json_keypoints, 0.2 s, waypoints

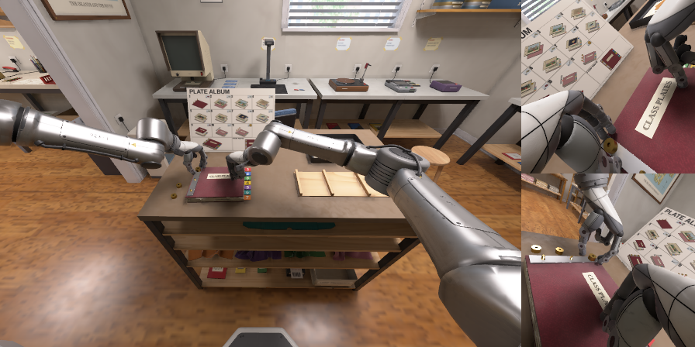R 634 108 43, 0 19 -98, 76 63 12, 0, tips 22 48 87, 18 54 135, 7 47 80, -11 44 72. L 685 260 52, -2 1 -100, -89 45 2, 34, tips 15 -26 134, 26 -76 136, 7 -76 136, -11 -44 71. Base. Head 0 42. Camera 138 1 516, 74 0 -67, 0 -100 0
{"right": {"points": [634.0, 85.5, 161.4, 626.8, 101.4, 42.2, 642.0, 114.0, 44.7], "thumb": [22.5, 47.8, 86.8], "index": [18.1, 54.3, 135.2], "middle": [6.8, 47.0, 80.5], "ring": [-10.7, 43.6, 71.6]}, "left": {"points": [686.8, 259.1, 172.2, 660.6, 271.9, 52.7, 708.5, 247.7, 51.7], "thumb": [14.5, -25.9, 134.1], "index": [25.7, -75.5, 135.6], "middle": [7.1, -76.0, 135.6], "ring": [-10.9, -43.6, 71.1]}, "base": [0.0, 0.0, 0.000], "head": [0.001, 0.732]}

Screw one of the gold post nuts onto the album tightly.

{"right": {"points": [635.4, 86.5, 154.4, 627.0, 101.1, 35.2, 642.5, 113.6, 37.3], "thumb": [22.1, 47.5, 87.4], "index": [16.1, 64.5, 137.3], "middle": [6.7, 46.8, 80.7], "ring": [-10.7, 43.5, 71.6]}, "left": {"points": [686.8, 261.5, 173.4, 659.4, 262.8, 53.5, 713.4, 260.2, 53.4], "thumb": [14.2, -26.0, 134.1], "index": [25.9, -76.3, 135.7], "middle": [7.1, -76.3, 135.6], "ring": [-10.9, -43.9, 70.4]}, "base": [-0.5, 0.6, 0.000], "head": [0.003, 0.733]}
